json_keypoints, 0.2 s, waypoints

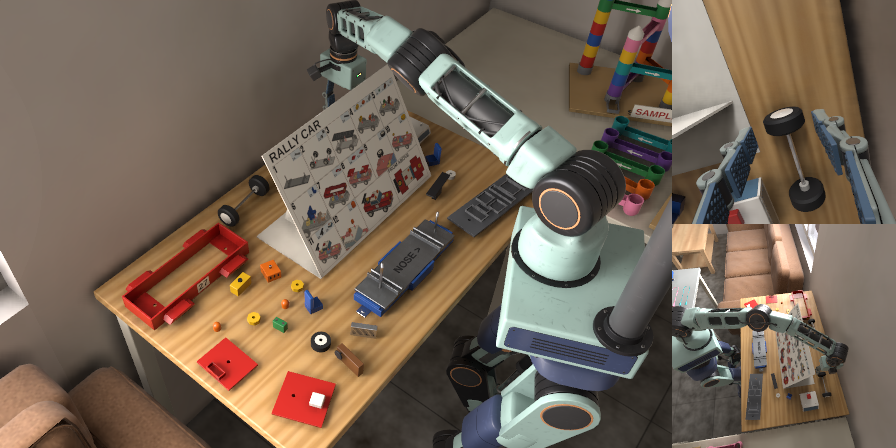R 539 -464 87, 0 0 -100, 91 -42 0, 63. Base. Camera 192 845 1138, 18 -66 -73, -96 -28 1
{"arm": {"points": [539.0, -464.5, 207.2, 501.9, -446.7, 87.2, 576.9, -481.3, 87.3]}, "base": [0.0, 0.0, 0.000]}

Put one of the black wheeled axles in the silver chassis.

{"arm": {"points": [537.7, -466.9, 191.2, 500.2, -449.8, 71.2, 575.9, -483.1, 71.3]}}
